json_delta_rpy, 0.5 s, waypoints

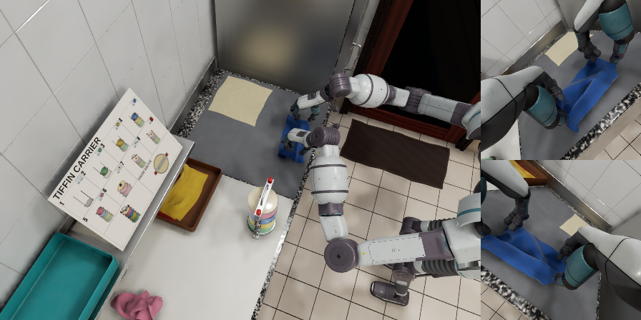R 777 -231 70, -1 1 -100, 98 20 -1, 34, tips 21 31 153, 30 85 154, 6 86 154. L 755 -55 68, 0 0 -100, -97 25 0, 34, tips 21 -31 153, 30 -85 155, 6 -85 155. Base. Camera 629 892 1519, 20 -47 -86, -92 -39 0

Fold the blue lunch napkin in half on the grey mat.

{"right": {"position": {"x": 61.3, "y": -12.7, "z": -5.3}, "thumb": {"thumb_x": 0.1, "thumb_y": -0.3, "thumb_z": 0.0}, "index": {"index_x": 0.0, "index_y": -0.1, "index_z": 0.0}, "middle": {"middle_x": 0.0, "middle_y": 0.5, "middle_z": 0.0}}, "left": {"position": {"x": 56.2, "y": -4.8, "z": -2.7}, "rotation": {"roll": -0.2, "pitch": -0.3, "yaw": 6.2}, "grip": 0.29, "thumb": {"thumb_x": 0.1, "thumb_y": 0.7, "thumb_z": 0.6}, "index": {"index_x": 0.0, "index_y": -0.4, "index_z": 0.0}, "middle": {"middle_x": 0.0, "middle_y": -0.1, "middle_z": 0.0}}, "base": {"forward": 0.0, "left": 0.2, "turn_left": 0.0}}
